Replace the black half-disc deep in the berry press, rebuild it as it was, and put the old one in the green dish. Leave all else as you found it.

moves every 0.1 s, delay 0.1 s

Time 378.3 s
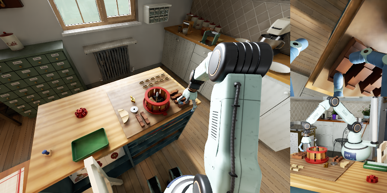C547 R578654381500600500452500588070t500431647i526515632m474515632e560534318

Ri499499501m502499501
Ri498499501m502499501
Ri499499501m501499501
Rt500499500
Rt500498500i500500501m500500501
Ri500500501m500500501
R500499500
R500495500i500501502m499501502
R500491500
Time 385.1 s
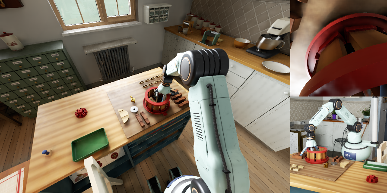C547 R533653392491599495413489451094t500390629i524514634m476514634e543541324

Rt500501501i493497496m507497496
Rt500500501
Rt500494494
hold
Rt500493493
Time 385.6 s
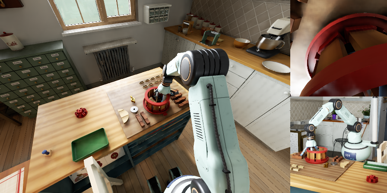C547 R533653392491599495413489451093t500387627i523511632m477511632e543541324

Rt500496495
R500498500
R499492499
R499483499
R499470499
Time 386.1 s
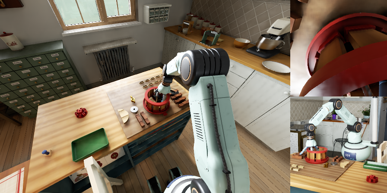C547 R533652391491599495413489451095t500383622i523511632m477511632e543540323

R500457500
R500447500
R500441500
R498438499
R494442496
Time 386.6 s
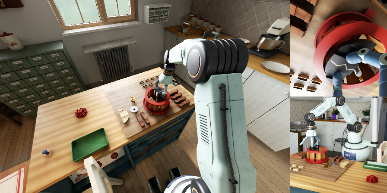C547 R533627391491599495413490451095t500383622i523511632m477511632e543530314

R477464485500496500500
R460489473500491500500
R452506466500488500500
R450514465500486500500
R451516466500483500500
